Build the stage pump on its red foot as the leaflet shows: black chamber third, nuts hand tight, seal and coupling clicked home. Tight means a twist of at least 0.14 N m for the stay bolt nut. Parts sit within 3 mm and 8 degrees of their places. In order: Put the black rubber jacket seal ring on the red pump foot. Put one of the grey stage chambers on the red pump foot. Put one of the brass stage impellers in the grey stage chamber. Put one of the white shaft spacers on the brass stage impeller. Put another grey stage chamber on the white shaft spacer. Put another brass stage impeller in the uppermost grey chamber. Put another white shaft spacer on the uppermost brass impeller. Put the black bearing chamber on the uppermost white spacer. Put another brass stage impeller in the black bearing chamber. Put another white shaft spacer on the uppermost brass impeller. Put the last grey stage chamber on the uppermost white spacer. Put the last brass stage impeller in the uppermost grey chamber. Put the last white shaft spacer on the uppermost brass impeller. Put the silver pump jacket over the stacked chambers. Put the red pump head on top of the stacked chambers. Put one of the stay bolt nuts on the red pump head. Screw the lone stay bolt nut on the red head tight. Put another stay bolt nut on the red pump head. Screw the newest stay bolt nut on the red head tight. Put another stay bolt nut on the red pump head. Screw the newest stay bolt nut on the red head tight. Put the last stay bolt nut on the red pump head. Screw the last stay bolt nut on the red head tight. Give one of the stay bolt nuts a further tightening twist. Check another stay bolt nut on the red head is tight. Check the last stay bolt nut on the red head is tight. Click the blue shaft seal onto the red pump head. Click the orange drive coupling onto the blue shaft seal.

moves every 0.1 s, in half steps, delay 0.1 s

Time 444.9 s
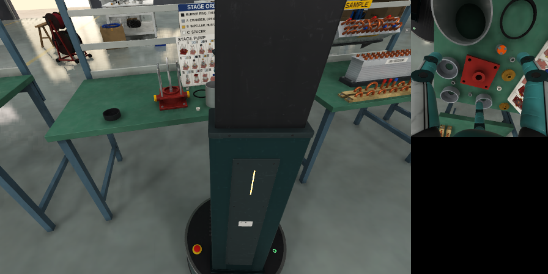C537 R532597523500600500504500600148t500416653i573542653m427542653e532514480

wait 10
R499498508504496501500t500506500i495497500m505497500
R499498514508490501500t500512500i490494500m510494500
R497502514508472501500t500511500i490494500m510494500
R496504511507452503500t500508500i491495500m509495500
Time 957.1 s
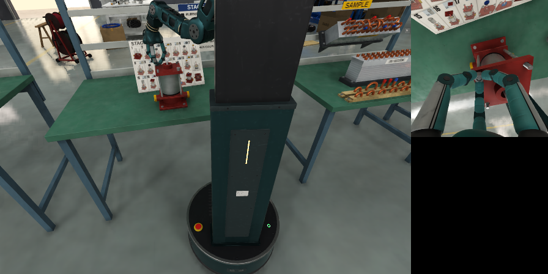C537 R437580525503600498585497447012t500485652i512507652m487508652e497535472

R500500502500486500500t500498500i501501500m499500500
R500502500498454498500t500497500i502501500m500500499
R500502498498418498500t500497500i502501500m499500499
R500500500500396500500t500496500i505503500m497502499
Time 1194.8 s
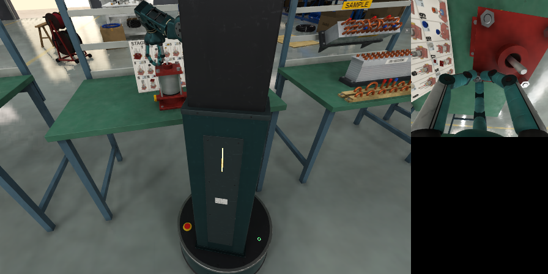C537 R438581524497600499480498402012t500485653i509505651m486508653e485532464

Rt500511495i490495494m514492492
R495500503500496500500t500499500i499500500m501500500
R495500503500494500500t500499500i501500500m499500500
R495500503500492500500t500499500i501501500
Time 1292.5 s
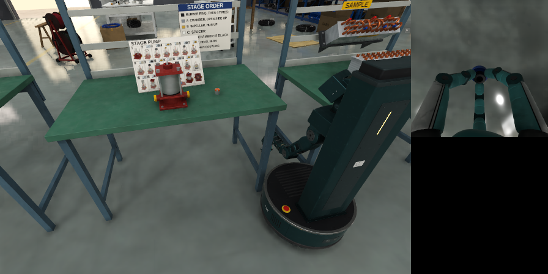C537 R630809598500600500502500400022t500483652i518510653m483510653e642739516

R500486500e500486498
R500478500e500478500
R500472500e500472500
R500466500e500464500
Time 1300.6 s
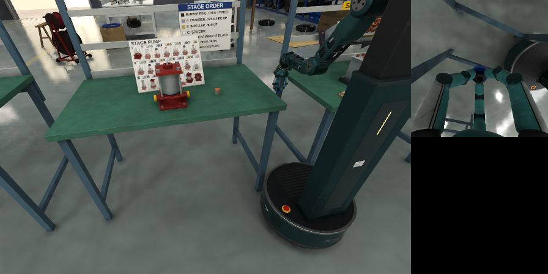C537 R630655598500600500502500400022t500483652i518510653m483510653e642590516

R500460500e500460500
R500460500e500460500
R500460500e500460500
R500462500e500460500
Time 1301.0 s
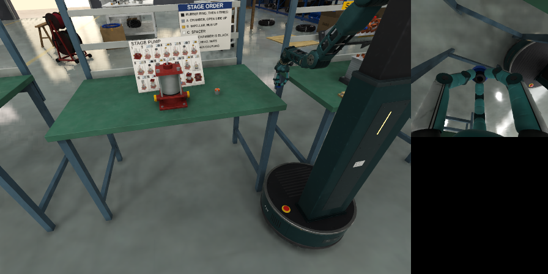C537 R630647598500600500502500400022t500483652i518510653m483510653e642581516

R500458500e500460498
R500460500e500460498
R500460500e500460500
R500460500e500460500
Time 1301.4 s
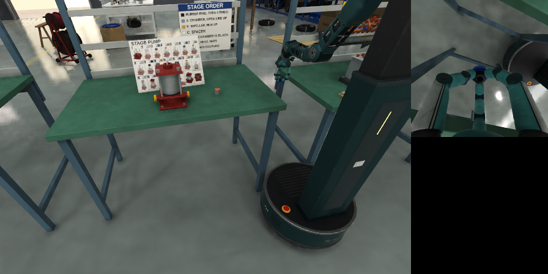C537 R630639598500600500502500400022t500483652i518510653m483510653e642573516

R500460500e500460500
R500460500e500460498
R500462500e500460500
R500466500e500460500
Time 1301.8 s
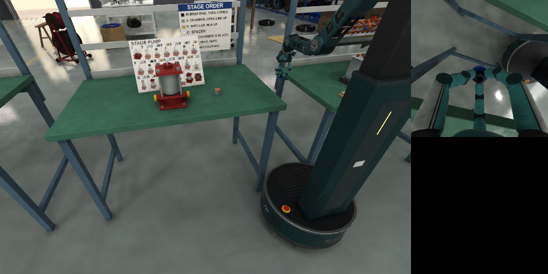C537 R630630598500600500502500400022t500483652i518510653m483510653e642564516

R500474500e500460502
R500480500e500472500
R500488500e500486500
hold
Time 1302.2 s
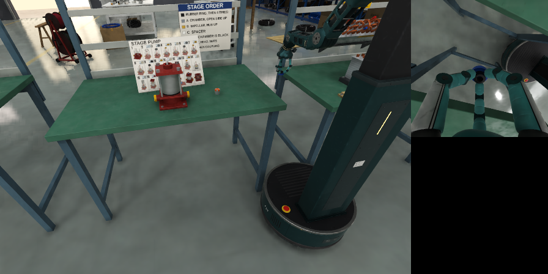C537 R630625598500600500502500400022t500483652i518510653m483510653e642556516

hold
R487492493500498500500
R470486486500496500500
R446484473500492500500
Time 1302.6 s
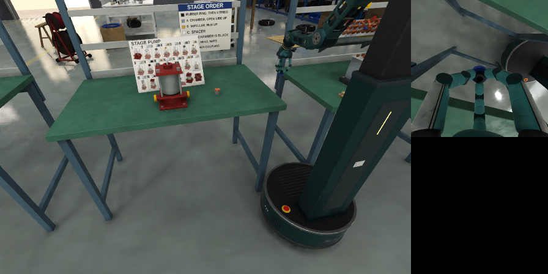C537 R628624597500600500503500400022t500483652i518510653m483510653e642556516

R424484463500488500500
R411482457500486500500
R405484455500486500500
R403486455498486500500
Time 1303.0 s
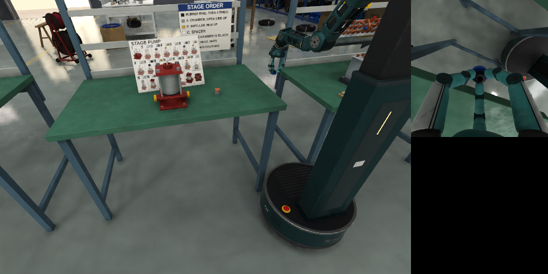C537 R612621589500600500511500401022t500483652i518510653m483510653e637558511

R405488455498484500500
R405490455500482502500
R405494455500482502500
R403494455500482502500
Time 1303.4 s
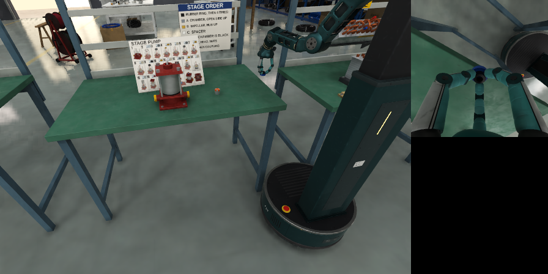C537 R591619580500600500523500403022t500483652i518510653m483510653e630559507

R403496455500482500500
R405496455500484500500
R405496455500484500500
R405496455500482502500
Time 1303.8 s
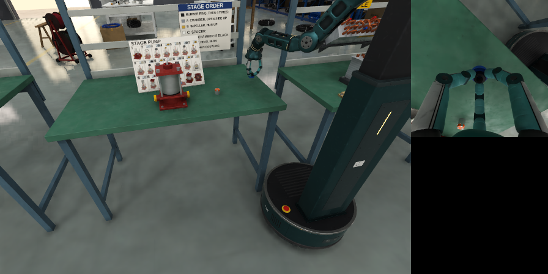C537 R570618571501600500535500406022t500483652i518510653m483510653e622557505

R407496454500482502500
R409496454500482502500
R415494455500484502500
R437498466500488500500
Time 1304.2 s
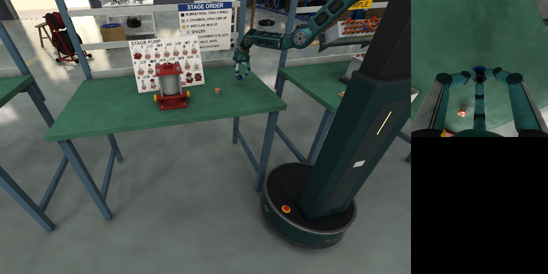C537 R551617561500600500547500412022t500483652i518510653m483510653e611552505

R462502476500492500500
R481502490
R494500497
R500498500500500502500
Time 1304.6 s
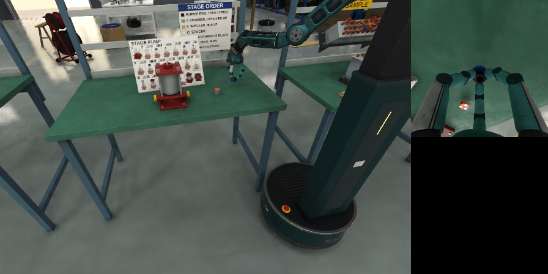C537 R543618557500600500551500414022t500483652i518510653m483510653e605548504

hold
hold
R502512502
R502526500
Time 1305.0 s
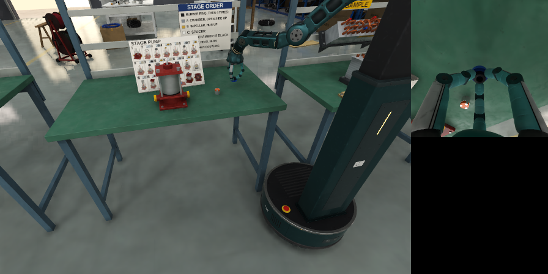C537 R543618557499600500551500414022t500483652i518510653m483510653e605548504

R500534500
R498534500
R500528500
R500518500
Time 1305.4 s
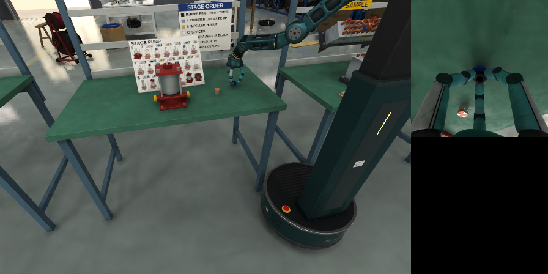C537 R543625557500600500551500414022t500483652i518510653m483510653e604546506

R500510500
R500506500
R500504500
hold
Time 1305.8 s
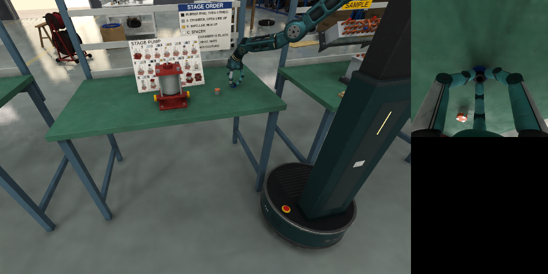C537 R543627557500600500551500414022t500483652i518510653m483510653e602545506

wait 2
Rt500510495i485491492m515492492
Rt500500498i495497496m505497496
Rt500490500i506503499m494503499
Rt500486501i510505500m490506500
